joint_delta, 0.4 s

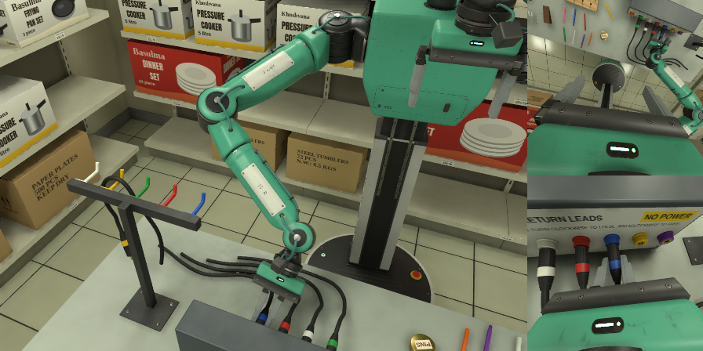R joints 72 40 -108 90 21 -62 -95, 711 -281 75, 68 -24 -69, -11 -97 23, 21. L joints 123 12 -92 74 -60 103 -115, 579 -6 603, 0 0 -100, 0 -100 0, 110. Torso joints 796. Camera 1217 -135 921, -75 -21 -63, -27 96 1

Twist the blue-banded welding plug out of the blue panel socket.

R515429452462495365425479 L500501500500500500500500
